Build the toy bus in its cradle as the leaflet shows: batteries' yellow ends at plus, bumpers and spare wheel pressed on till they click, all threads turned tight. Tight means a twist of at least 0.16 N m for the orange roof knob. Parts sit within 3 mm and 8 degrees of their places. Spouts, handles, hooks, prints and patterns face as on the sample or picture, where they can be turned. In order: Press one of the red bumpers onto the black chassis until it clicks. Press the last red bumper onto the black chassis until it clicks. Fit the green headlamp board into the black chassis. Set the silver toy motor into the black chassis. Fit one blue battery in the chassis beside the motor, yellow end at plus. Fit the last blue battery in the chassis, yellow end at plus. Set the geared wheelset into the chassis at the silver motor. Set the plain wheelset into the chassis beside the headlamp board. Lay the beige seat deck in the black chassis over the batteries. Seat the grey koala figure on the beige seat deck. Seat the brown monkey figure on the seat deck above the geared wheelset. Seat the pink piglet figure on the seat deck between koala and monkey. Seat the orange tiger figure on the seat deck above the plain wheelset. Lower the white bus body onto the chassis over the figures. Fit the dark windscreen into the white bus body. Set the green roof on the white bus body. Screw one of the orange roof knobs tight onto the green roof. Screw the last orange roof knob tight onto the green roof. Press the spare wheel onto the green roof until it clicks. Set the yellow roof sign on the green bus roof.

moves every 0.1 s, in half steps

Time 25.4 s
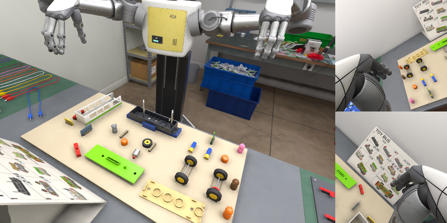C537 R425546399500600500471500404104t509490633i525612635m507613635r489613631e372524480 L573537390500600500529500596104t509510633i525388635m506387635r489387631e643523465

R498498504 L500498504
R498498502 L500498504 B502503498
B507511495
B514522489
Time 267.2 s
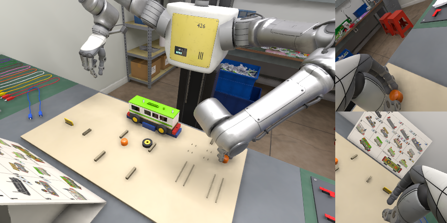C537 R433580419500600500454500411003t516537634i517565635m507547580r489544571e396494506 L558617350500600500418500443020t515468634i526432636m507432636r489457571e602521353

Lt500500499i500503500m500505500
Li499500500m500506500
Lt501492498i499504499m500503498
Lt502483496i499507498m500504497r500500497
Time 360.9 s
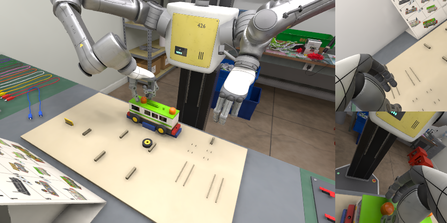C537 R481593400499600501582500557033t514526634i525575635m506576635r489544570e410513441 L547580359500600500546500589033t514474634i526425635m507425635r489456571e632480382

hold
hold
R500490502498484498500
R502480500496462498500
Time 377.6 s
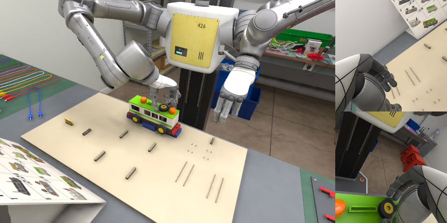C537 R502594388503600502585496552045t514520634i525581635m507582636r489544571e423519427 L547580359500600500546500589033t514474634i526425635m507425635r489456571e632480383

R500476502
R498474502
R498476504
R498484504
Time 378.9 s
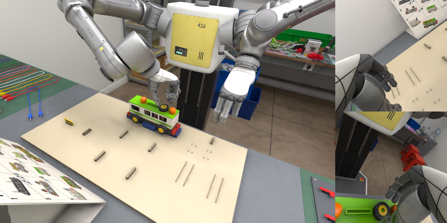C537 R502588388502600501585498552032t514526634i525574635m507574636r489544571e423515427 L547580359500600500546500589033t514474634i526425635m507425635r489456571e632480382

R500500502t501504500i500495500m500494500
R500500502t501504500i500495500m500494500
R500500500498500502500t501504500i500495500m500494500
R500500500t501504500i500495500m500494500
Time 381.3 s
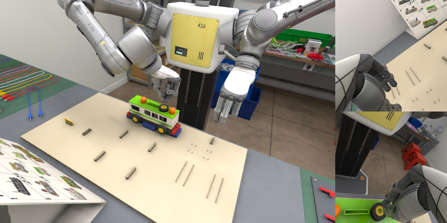C537 R503586387500600500585500553000t518545633i526554635m506551633r489545563e424513427 L548580359500600500546500589033t514474634i526425635m507425635r489456571e632480383

Rt501506498i499497499m500499500r500501497
Rt500501500i499500500m500502501
R500498504t500500499i499500500m500502501r500501500
Rt499495501i501508502m500499498
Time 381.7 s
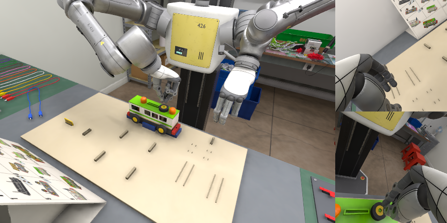C537 R502586387500600500585500552000t517544634i526555635m506552634r489546561e424513427 L547580359500600500546500589033t514474634i526425635m507425635r489456571e632480383

Rt497482503i501525505m499491484r500500502
Rt494466503i497542502m498489464r500499505
Rt493459500i492546497m500497454r500497507
Rt494463496i491532495m501505465r500498508
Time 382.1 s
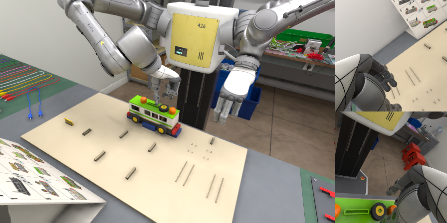C537 R503586387500600500585500552039t512512637i523593639m505541597r489544566e424513427 L547580359500600500546500589033t514474634i526425635m507425635r489456571e632480383

Ri494519495
Ri497507498r500500503
Rm501500499
R498496502t500504500i499499500
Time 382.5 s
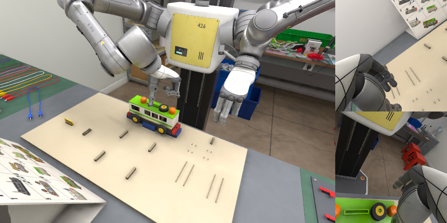C537 R503586387500600500585500552073t509490633i517612634m506547580r489543571e424513427 L547580359500600500546500589033t514474634i526425635m507425635r489456571e632480383

R492482502t501508501i499494501
R482468503498498498500t502510501i500491501
R460474504498494496500t502510500i500490500
R434488504496490496500t502510500i500490500
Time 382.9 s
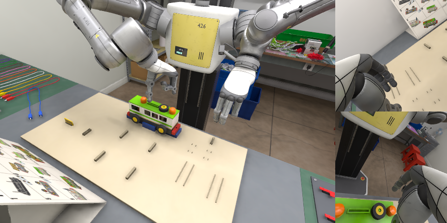C537 R498581387501600499584500554057t510501634i516602636m507547580r489543571e421511430 L548580359499600500546500589033t514474634i526425635m507425635r489456571e632480382

R416504503496486494500t502511500i500490500
R408512504496484494500t502511500i500489500
R404516502496484494500t502511500i500489500e464520532
R402518502496484494500t502511500i500489500e468514532
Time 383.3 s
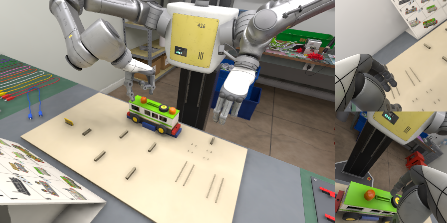C537 R479583387507600495578498563037t513514634i516588635m507547580r489543571e412515438 L547580359500600500546500589033t514474634i526425635m507425635r489456571e632481383

R402520504498484494500t501509500i500489500e472520528
R402520504498484496500t501508500i500489500
R402520502496484496500t501506500i500489500
R402520502496484494500t501507500i500489500
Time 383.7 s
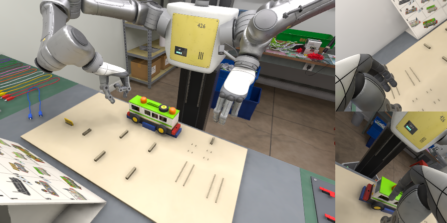C537 R458587387512599494569496572020t514525634i516574636m507547580r489543571e406519445 L547580359500600500546500589033t514474634i526425635m507425635r489456571e632481383

R402520502498484494500t501508501i500494500
R402520502498484494500t499500500
R404520502498484494500t500504499i501492498m500500499r500500499
R404520502498484494500t500501500i500498500m500500501r500501500
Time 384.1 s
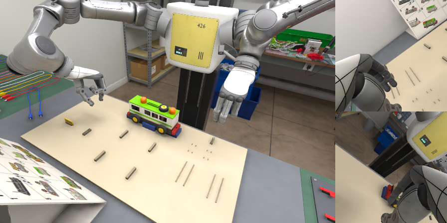C537 R437592388519598493560494580011t515529634i517567635m507547580r489543571e402525449 L547580359500600500546500589033t514474634i526425635m507425635r489456571e632481383

R404522502498484494500t501504500r500500501
R404524502498484496500t501503501r500500501
R412530499498486496500t501506498i501495498m500500499r500500499
R424540501498488496500t500502500i500501500m500501500r500500499
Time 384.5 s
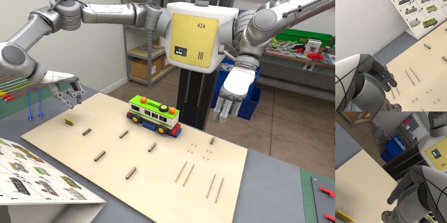C537 R417597388525597494550492586005t516534634i517565635m507547580r489544572e402531447 L547580359500600500546500589033t514474634i526425635m507425635r489456571e632481383

R440550502498490498500i500502500
R458554501498492500500
R478548499
R492538500500498502500
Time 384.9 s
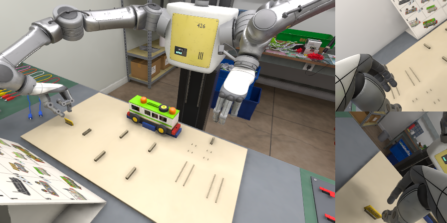C537 R407608387528596495545492589006t516535634i517567635m507548581r489544571e405539444 L547580359500600500546500589033t514474634i526425635m507425635r489456571e632481383

R500520502
hold
hold
hold
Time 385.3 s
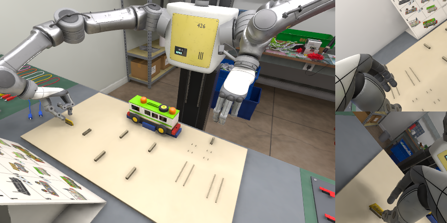C537 R406611387527596495545492589006t516535634i517567635m507548581r489544571e405541443 L547580359500600500546500589033t514474634i526425635m507425635r489456571e632481383

hold
R502498502
hold
hold
R502498502
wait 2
R502512502
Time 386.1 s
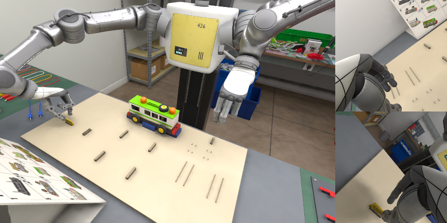C537 R407611387527596495545492589006t516535634i517567635m507548581r489544571e405541443 L547580359500600500546500589033t514474634i526425635m507425635r489456571e632481383

R502524502
R502526502
R502522502
R502512504
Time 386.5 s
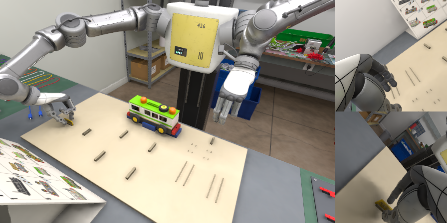C537 R407617387527596495545492589006t516535634i517567635m507548581r489544571e407545442 L547580359500600500546500589033t514474634i526425635m507425635r489456571e632481383

R500502504
hold
hold
Rt500502500i500499500
Rt501505500i500496500
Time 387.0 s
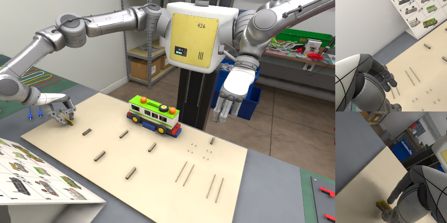C537 R407617387527596495545492589005t516536634i517566635m507548581r489544571e406545442 L547580359500600500546500589033t514474634i526425635m507425635r489456571e632481383

hold
Rt501505500i500496500
Rt501504500i501496500
Rt501504500i501496500
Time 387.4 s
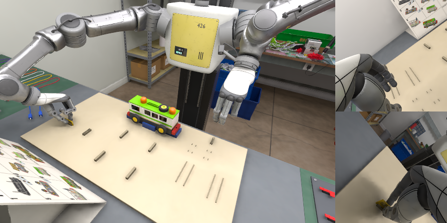C537 R407617387527596495545492589000t517541634i517562635m507548581r489544571e406545442 L547580359500600500546500589033t514474634i526425635m507425635r489456571e632481383

Rt501504500i501496500
Rt501504500i500496500
Rt500503499i500496499m500499499
Rt501509496i502490496m500499497r500500498
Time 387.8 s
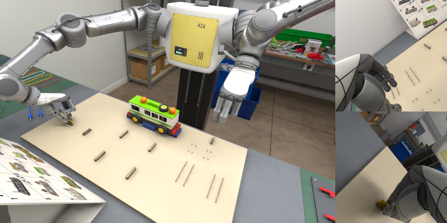C537 R407617387527596495545492589000t517543635i517559636m507547580r489544571e406545442 L547580359500600500546500589033t514474634i526425635m507425635r489456571e632481383

Rt502516493i503485493m500500496r500500497
Rt502516493i503485493m500500496r500500497
Rt501516494i502485494m500500497r500500497
Rt501515495m500500497r500500497
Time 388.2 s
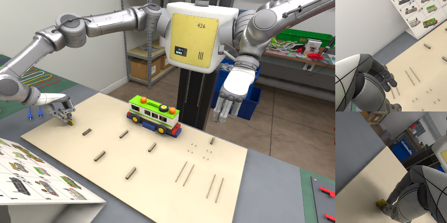C537 R407617387527596495545492589000t518545634i518558635m507547575r489544567e406545442 L547580359500600500546500589033t514474634i526425635m507425635r489456571e632481383

Rt501515495m500500497r500500497
Rt501515494m500500497r500501497
Rt501515494m500500497r500501497
R502494502t501515494m500500497r500501497
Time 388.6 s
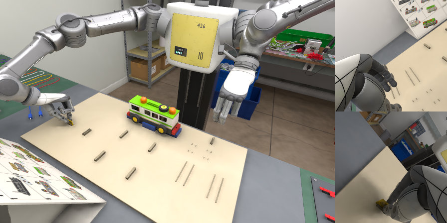C537 R407617387527596495545492589000t518545634i518558635m507547572r489545563e406545442 L547580359500600500546500589033t514474634i526425635m507425635r489456571e632481383

R506476504t501515494m500500497
R516456505t501515494m500501497r500501498e494468504
R549450507t501515494e491454513
R585452509t501515494r499502499e487458517
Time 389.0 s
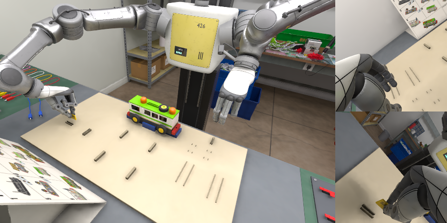C537 R411610387527596495545492589000t518545634i518558635m507548568r489546561e404538444 L547580359500600500546500589033t514474634i526425635m507425635r489456571e632480383

R605456510t501515494i503484493e491466515
R611458509500502498500t501515494
R613460509t501515494
R615460511t501515494
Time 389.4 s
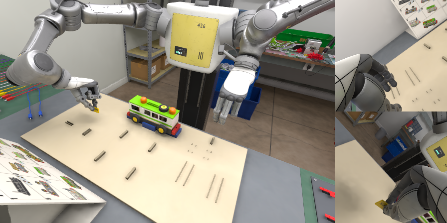C537 R438600389526596494546493589000t518545634i520558635m507548568r488547560e402530447 L547580359500600500546500589033t514474634i526425635m507425635r489456571e632480382

R613458511502502498500t501515494
R613458511t502515494
R615460511t502515494e520480475
R615460511t502515494e526480468
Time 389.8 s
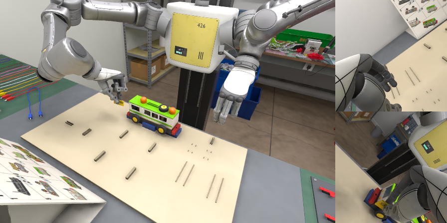C537 R462591391526596495547492588000t518545634i520558635m507548568r488547560e405525444 L547580359500600500546500589033t514474634i526425635m507425635r489456571e632480382

R613458511e530480466
R611462509502502498500
R607472509
R595486508
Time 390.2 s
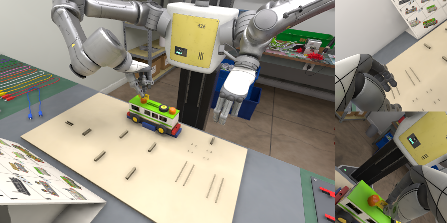C537 R485585393526597495547491588000t518545634i520558635m507548568r488547560e412520437 L547580359500600500546500589033t514474634i526425635m507425635r489456571e632481383

R561510506
R526528504
R504524504
hold
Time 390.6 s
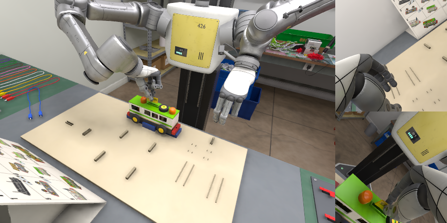C537 R491589394527596496547491588000t518545634i520558635m507548568r488547560e415523433 L547580359500600500546500589033t514474634i526425635m507425635r489456571e632481383

hold
hold
R504498502505506510500
R506498500511510519500
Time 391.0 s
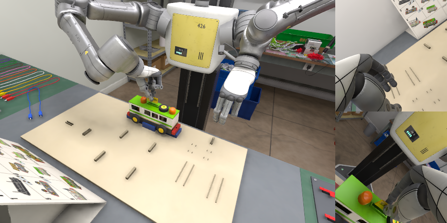C537 R491589394522598497550491586000t518545634i520558635m507548568r488547560e416522433 L547580359500600500546500589033t514474634i526425635m507425635r489456571e632481383

R508498498515510523500
R506500498515510521500
R504504502509508513500
R500506502
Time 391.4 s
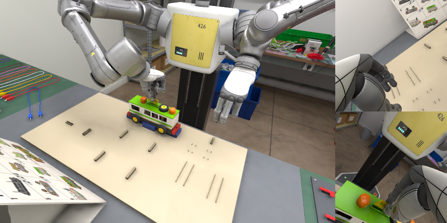C537 R492590393510599505557490582000t518545634i520558635m507548568r488547560e421520428 L548580359500600500546500589033t514474634i526425635m507425635r489456571e632481383

R496504500
R496502500
R502502506t504515494
R507502510t504515494
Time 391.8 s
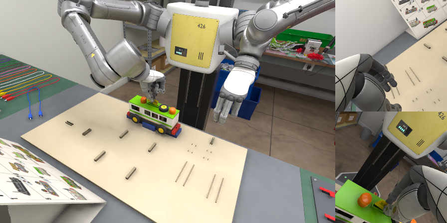C537 R492590393510599505557490582000t518545634i520558635m507548568r488547560e422520428 L547580359500600500546500589033t514474634i526425635m507425635r489456571e632481383

R504502506t505515494
R500502500t505515494
R500502498500500498500t505515494
R500502500498500494500t505515494
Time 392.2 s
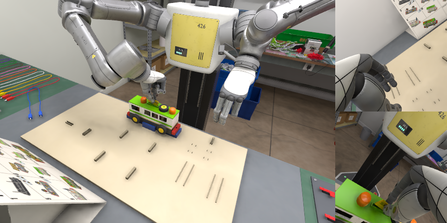C537 R493591393511599505557490582000t518545634i520558635m507548568r488547560e422521427 L547580359500600500546500589033t514474634i526425635m507425635r489456571e632481383

R498502502493500488500t505515494
R494502504491500483500t505515494
R491506509489500479500t505515494
R489508509487500479500t505515494
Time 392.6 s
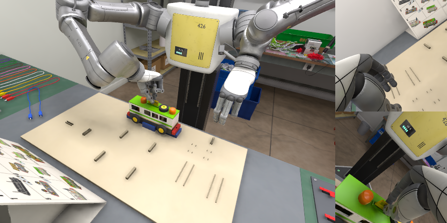C537 R492592393524597498555489583000t518545634i520558635m507548568r488547560e416524432 L547580359500600500546500589033t514474634i526425635m507425635r489456571e632481383

R492506506491500485500t505515494
Rt506515494
Rt506515494
Rt506515494
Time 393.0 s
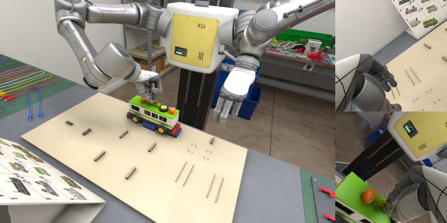C537 R491592393528596495555488583000t518545633i520558635m507548568r488547560e413527434 L547580359500600500546500589033t514474634i526425635m507425635r489456571e632481383

Rt506515494
Rt506515494
R500502502t507525489i503474487r501499501
R500506502t509538479i507462476m500500501
R500510502t509539477i507461475
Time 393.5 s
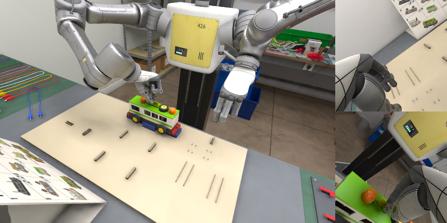C537 R491593393528596495555488583000t518546633i518558635m507548569r489546561e413527434 L547580359500600500546500589033t514474634i526425635m507425635r489456571e632481383

R500512502m500501500
R500510502r500501499
Ri509461475m500500499
R500506502
R500502502
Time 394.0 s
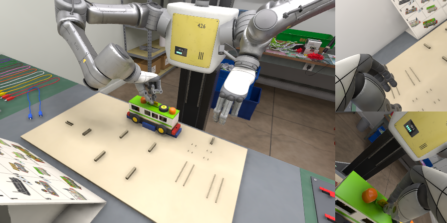C537 R491593393528596495554488583000t518546633i518558635m507549568r489547560e413528434 L547580359500600500546500589033t514474634i526425635m507425635r489456571e632481383

R500498502
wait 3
Rt506530485i506469483
Rt502511496i502489496
Rt500499500i500501500
